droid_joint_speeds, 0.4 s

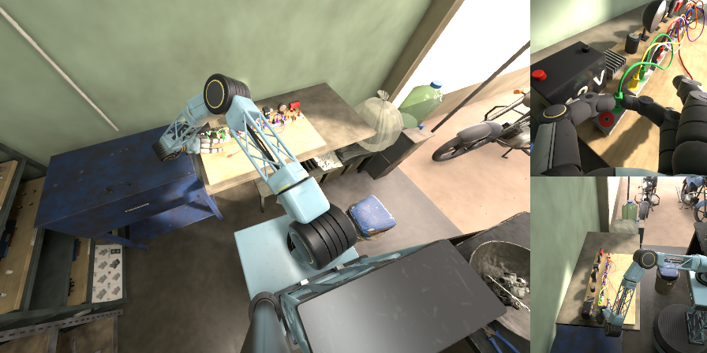R joints -12 70 40 84 80 -92 51, 808 256 66, 51 -70 -49, -79 -61 5, 6, tips 0 -17 157, 30 93 177, 0 12 160, -30 93 177. Torso joints 560. Camera 4 181 855, 48 -17 -86, -33 -94 0

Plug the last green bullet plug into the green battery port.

[0.00, 0.02, -0.01, -0.01, -0.01, 0.01, 0.00, 1.00, 0.000, 0.000, 0.000, 0.000, 0.000, 0.000, 0.000, 0.000, 0.000, 0.000, 0.000, 0.000, 0.000]
